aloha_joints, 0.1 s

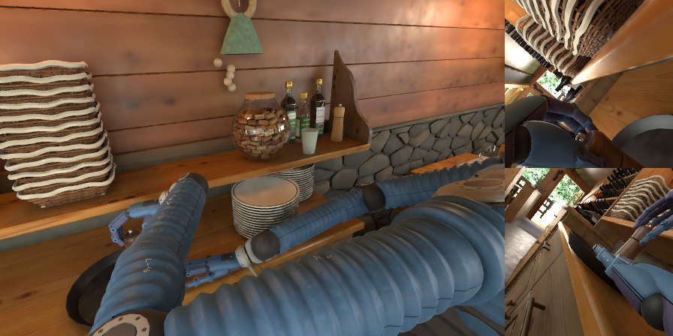R joints 60 -20 -93 76 -161 33 -127, 440 636 919, 8 48 -88, 34 81 47, 31, tips 62 120 84, 27 161 111, 4 173 117, -18 163 112. L joints 70 91 -77 114 25 -96 98, 551 796 1109, 8 44 -90, -24 -86 -44, 50, tips 15 -9 145, 23 -74 142, 6 -74 142, -11 -69 137. Torso joints 476. Camera -116 731 1558, 83 -40 -39, -45 -89 -4
[1.226, 1.586, -1.340, 1.990, 0.435, -1.672, 1.704, 0.43, 0.015, -0.009, 0.145, 0.023, -0.074, 0.142, 0.006, -0.074, 0.142, -0.011, -0.069, 0.137, 1.054, -0.345, -1.627, 1.326, -2.802, 0.581, -2.216, 0.27, 0.062, 0.120, 0.084, 0.027, 0.161, 0.111, 0.004, 0.173, 0.117, -0.018, 0.163, 0.112, 0.476]

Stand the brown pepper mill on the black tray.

[1.221, 1.584, -1.343, 1.987, 0.433, -1.667, 1.709, 0.30, 0.015, -0.018, 0.146, 0.022, -0.066, 0.140, 0.006, -0.069, 0.141, -0.011, -0.069, 0.137, 1.061, -0.350, -1.632, 1.316, -2.772, 0.585, -2.219, 0.27, 0.062, 0.120, 0.084, 0.027, 0.161, 0.110, 0.004, 0.172, 0.118, -0.020, 0.155, 0.121, 0.476]
